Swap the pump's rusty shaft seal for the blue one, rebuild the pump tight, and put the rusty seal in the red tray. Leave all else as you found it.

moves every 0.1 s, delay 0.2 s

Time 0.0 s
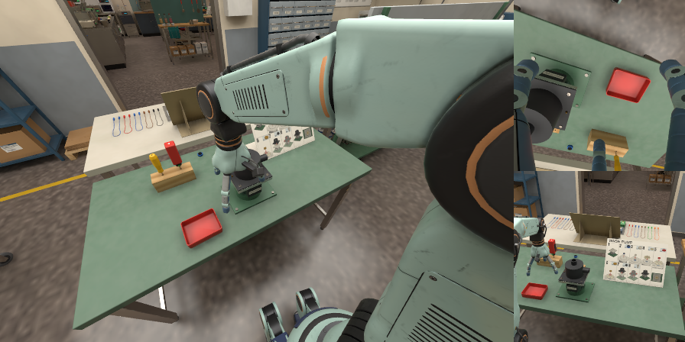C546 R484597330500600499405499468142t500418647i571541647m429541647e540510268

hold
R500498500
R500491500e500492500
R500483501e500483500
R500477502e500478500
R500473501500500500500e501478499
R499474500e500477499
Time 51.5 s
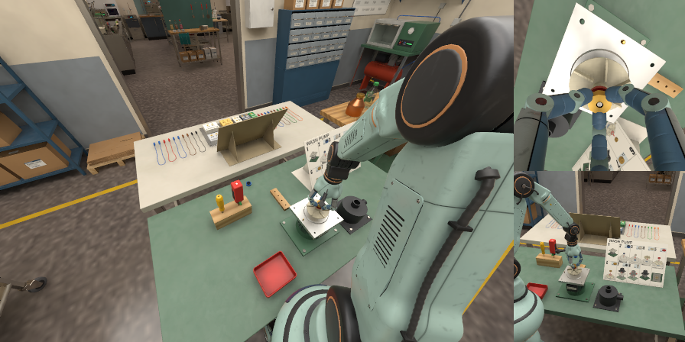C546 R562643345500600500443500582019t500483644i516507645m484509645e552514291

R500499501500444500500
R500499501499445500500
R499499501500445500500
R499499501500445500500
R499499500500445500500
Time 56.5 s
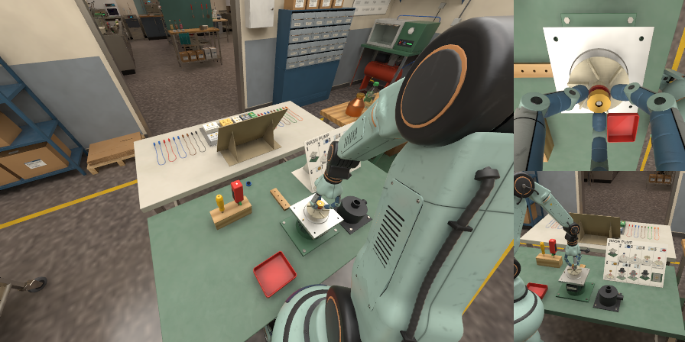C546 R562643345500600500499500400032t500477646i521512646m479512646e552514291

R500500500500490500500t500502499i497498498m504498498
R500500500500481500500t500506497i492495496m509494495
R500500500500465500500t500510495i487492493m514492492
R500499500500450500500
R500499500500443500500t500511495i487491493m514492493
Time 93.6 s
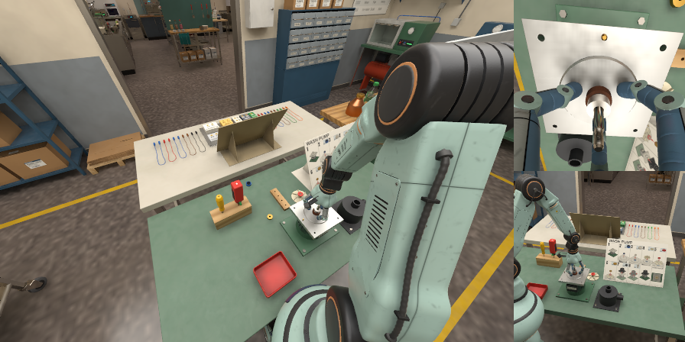C546 R562657346500600500493500600046t500469646i527516646m473516647e553520301

Rt500508500i493496500m504498499
Rt500506498i492496497m508495497
Rt500510495i487493493m514491493
Rt500513494i484490492m518489491
Rt500510495i488493494m513492493
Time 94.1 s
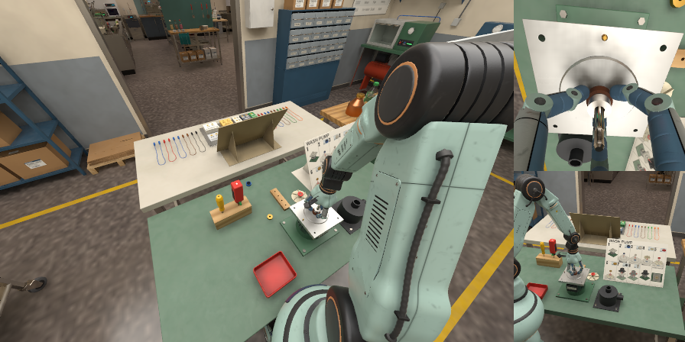C546 R562657345500600500493500600028t500479647i519511647m481512646e553520301

Ri489493495m513492494
Rm512492494
Rt500510496
R500494500
R500483500
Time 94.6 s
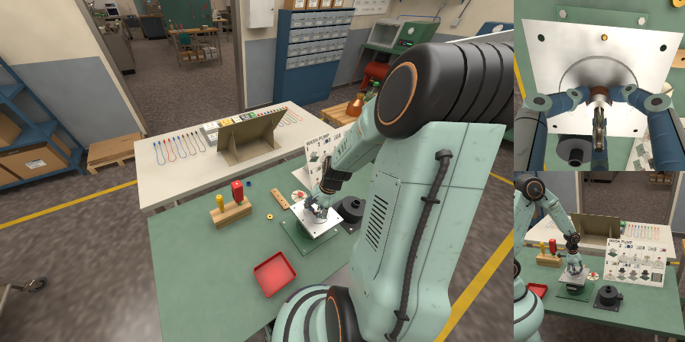C546 R562657346500600500493500600025t500479646i518510646m483510646e553520301

R500473500
R500467499
R499465500499499500500t500511495i488492494m513491493
R498464501499497500500t500512495i487491493m515490492
R486477507500491500500t500514494i485490492m517489491
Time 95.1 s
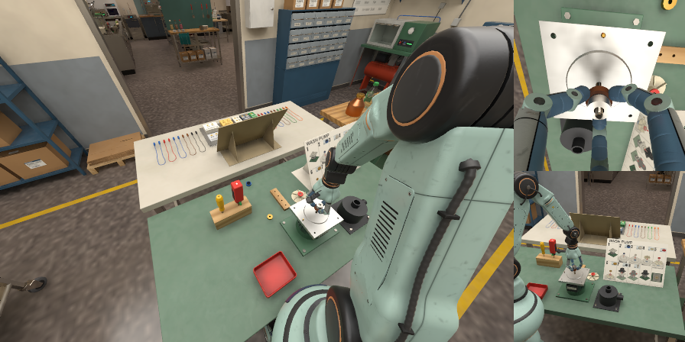C546 R562647345500600501493499600025t500479646i518510646m482510646e552516293

R467500516500483500500t500515493i484490491m517489490
R453516524499478500500
R446521527500475500500
R444522527500475500500
R444522526500475501500
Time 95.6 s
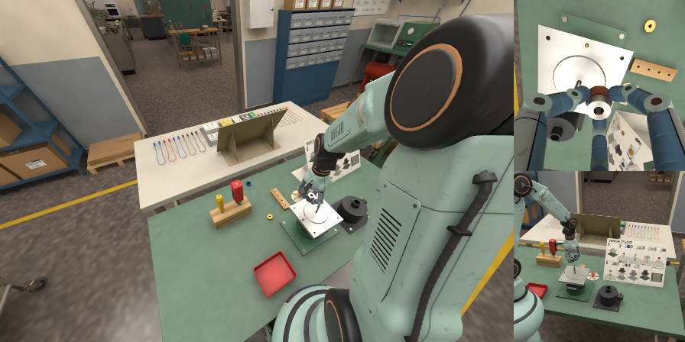C546 R550640351500600500471500596025t500479646i518510646m483510646e547515292

R445523526500473501500
R447525525501470501500
R452533523501469501500
R462544518500472501500
R474555512500475501500
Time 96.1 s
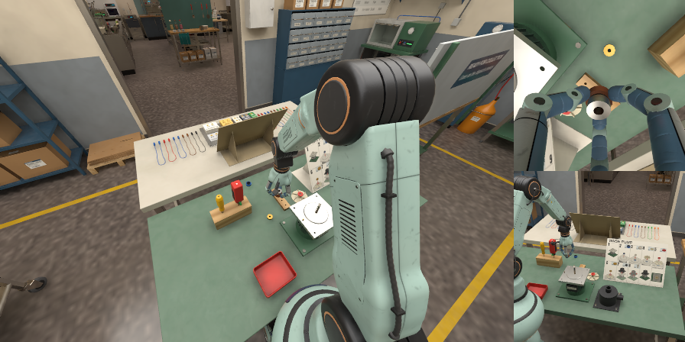C546 R520652365501600499428501570024t500479646i518510646m483510646e534526308

R487561506501477501500
R496559502501479501500
R500553500501482501500
R501541500501488501500i484490491m516488491
R501527500
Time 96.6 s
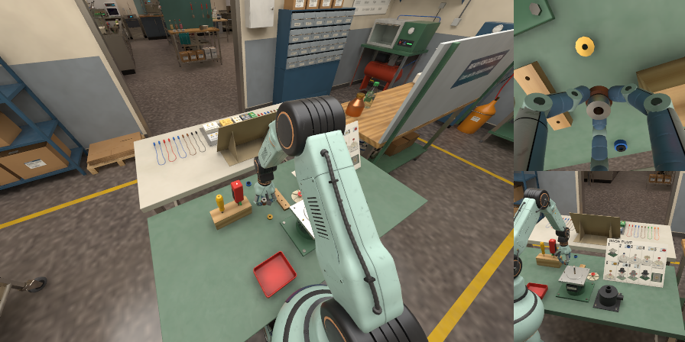C546 R508680370501600499405501530024t500479646i518510646m483510646e524546325

R501514500501499500500
hold
R500501499500500500500
hold
hold
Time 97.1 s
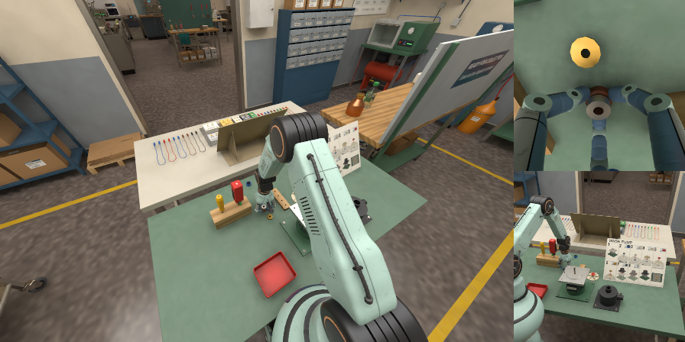C546 R508693371500600500402500520024t500479646i518510646m483510646e522555331

R500500500t500507497i492494496m509494496
Rt500499500i499500500m501500500
R500499500500501500500t500498500i502501500m498501500
R500496500t500496500i503502500m496502500
R500486500t500492500i507504500m492505500
R499476503t500492500i507504500
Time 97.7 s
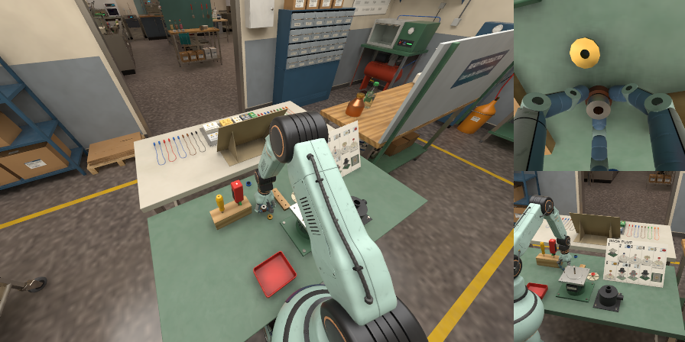C546 R508693370500600500402500520028t500477646i519511646m481511646e522555331

R494475515t500495500
R487480529
R481491541
R478500547
R477504549
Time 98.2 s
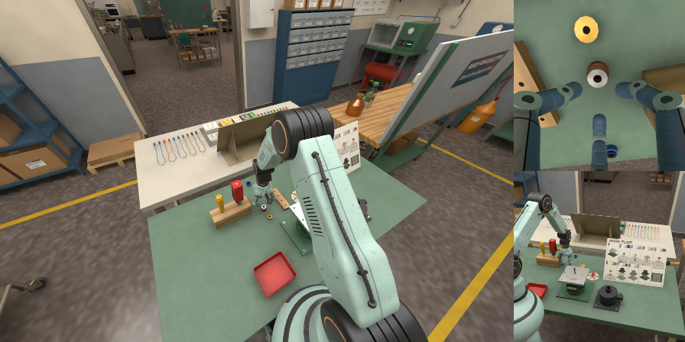C546 R505683377500600500402500520045t500469646i526515646m474515646e523551328

R478504549501499500500
R478503549
R479504546
R484509533
R491512518
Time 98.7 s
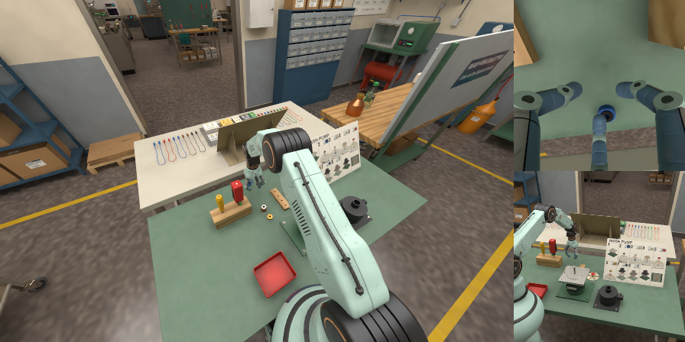C546 R493684403500600499402501519045t500469646i527515646m474515646e518571337

R496508508
hold
hold
hold
R497508500
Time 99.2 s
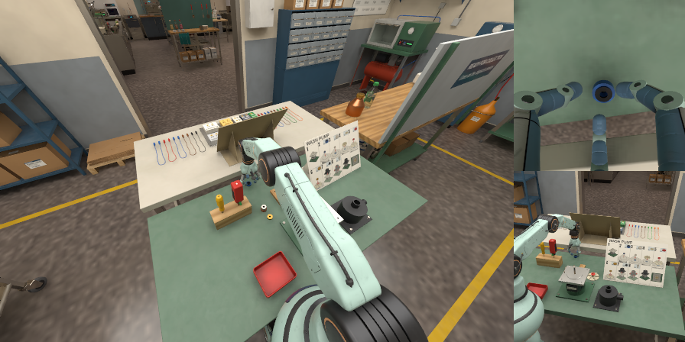C546 R488687413500600500402500519046t500469646i527515646m474515646e516586340

R494514500
R495515500
R498511501
hold
R500502500
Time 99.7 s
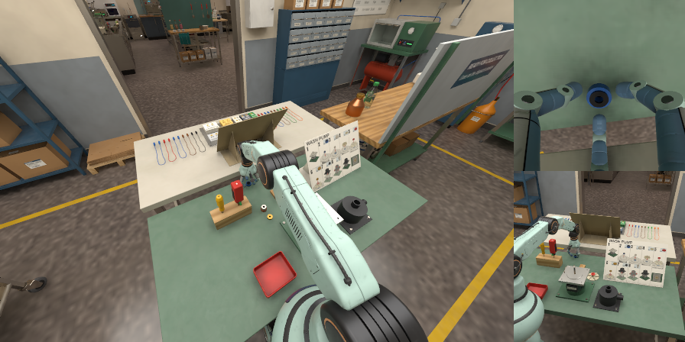C546 R486692413500600500402500519046t500469646i527515646m474515646e515591340

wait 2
Ri500501501
R501502500
R500503500i501501501m499500500
R500500500
hold
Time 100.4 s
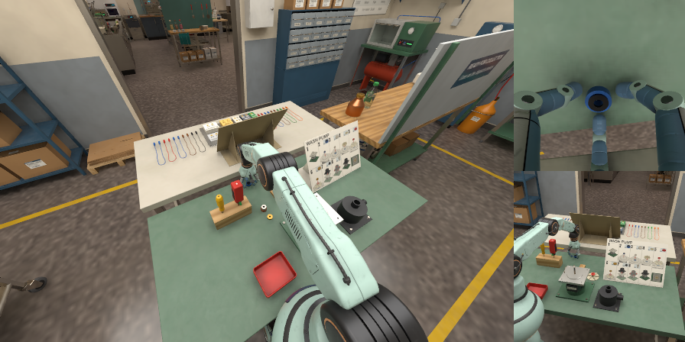C546 R486693413500600500402500519045t500469646i526515646m474515646e515592340

hold
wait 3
Rt500505500i495497500m505497500
Rt500511500i490494500m510494500
Rt500511500m510495500
R501501500t500503499i495497498m505497498
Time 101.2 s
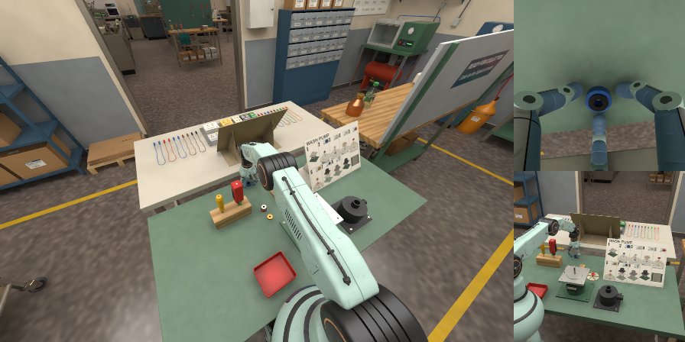C546 R486693413500600500402500519041t500472646i525514647m475514646e515592340

Rt500508497i489494495m511494495
Rt500513494i483490491m516491491
Rm517491492
hold
hold
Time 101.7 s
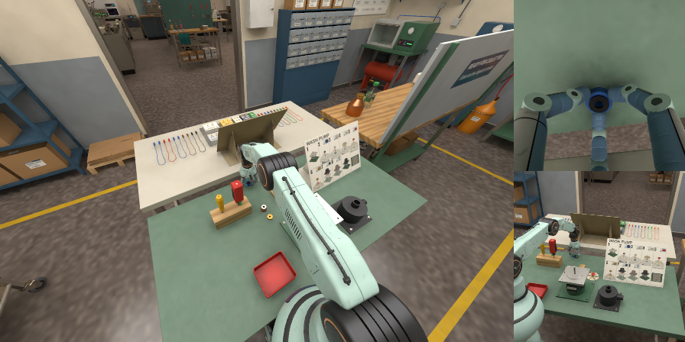C546 R487693413500600500402500519025t500480646i517510645m481510646e515592340

hold
R500498500
R500490500
R500480500
R500465500
R501454499
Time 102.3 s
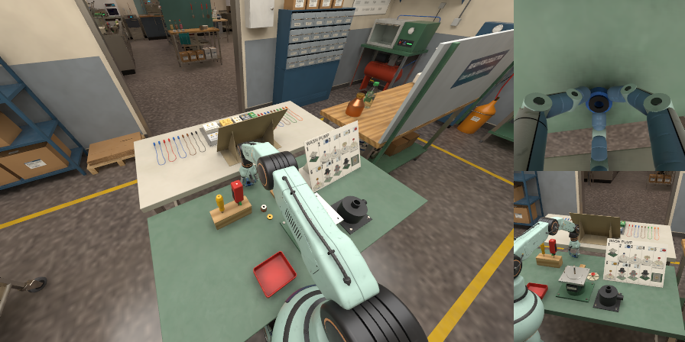C546 R487692413500600500402500519025t500480646i517509645m482510646e515590340

R507447493
R516446485
R529455474
R539469465
R545477460
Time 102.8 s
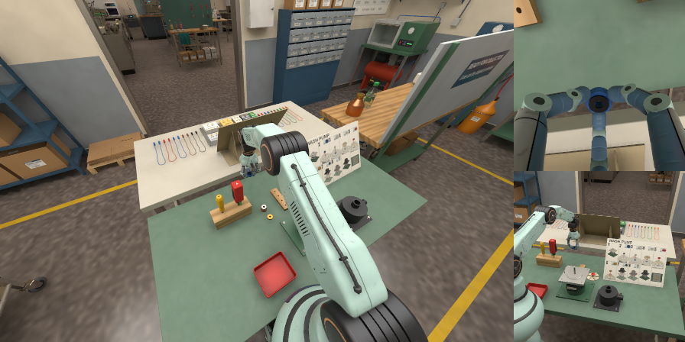C546 R490668410500600501402500519025t500480646i517509645m482510646e518568336

R547480458
R546482458
R545482458i484493493m516490492
R545482459
R546482458
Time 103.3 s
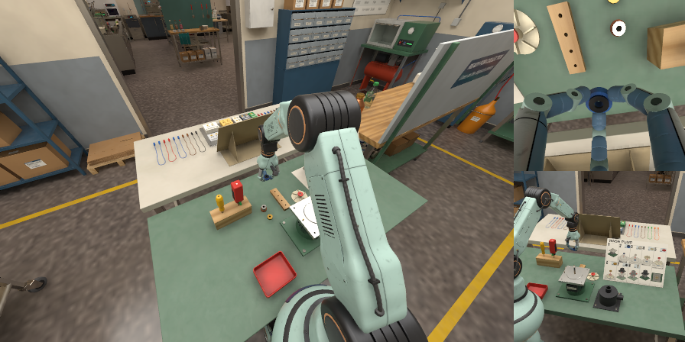C546 R514654389500600501402499519025t500480646i517509645m482510646e531539321

R547482458
R547481458
R547481458
R546482459
R545483460498500499500
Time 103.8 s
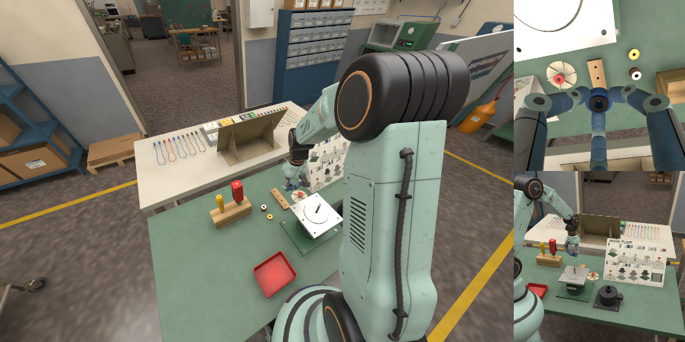C546 R539644366499600501402499519025t500480646i517510646m481510646e543521303

R541485463
R530494474
R518503485
R508505494i486491492m517491491
hold
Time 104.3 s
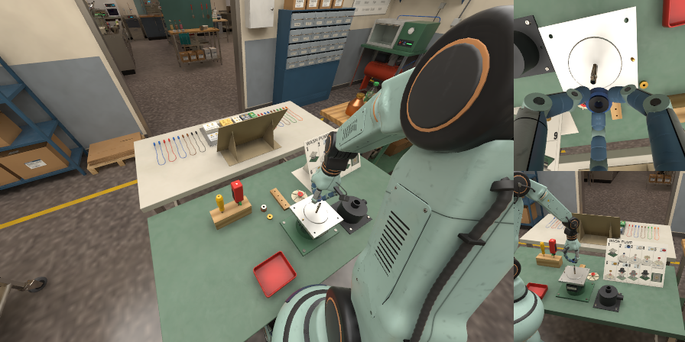C546 R560637347500600501402499519025t500480646i517510646m481510646e550513287

hold
hold
R500506500
R500512500
R500516500
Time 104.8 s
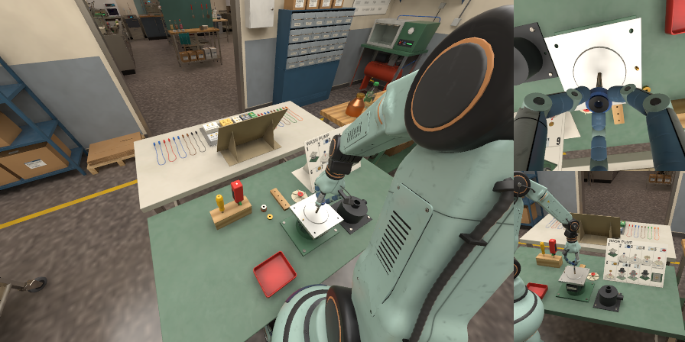C546 R562638345500600500402500519025t500480646i517509646m481510646e551513286

R500518500
R500522499
R500526499
R500525500
R500522500
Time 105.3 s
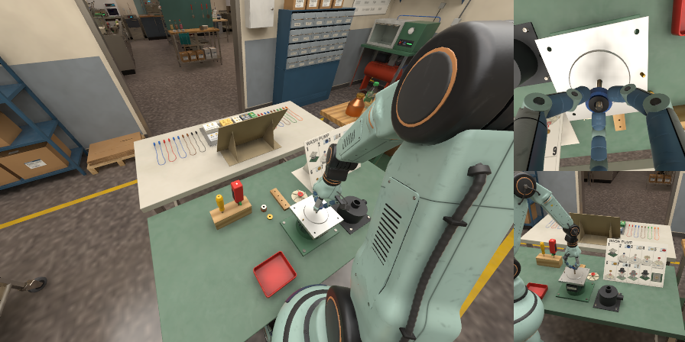C546 R562647345500600500402500519025t500480646i517509646m481510646e552516293

R500516500
R500510500
hold
R500501500
hold
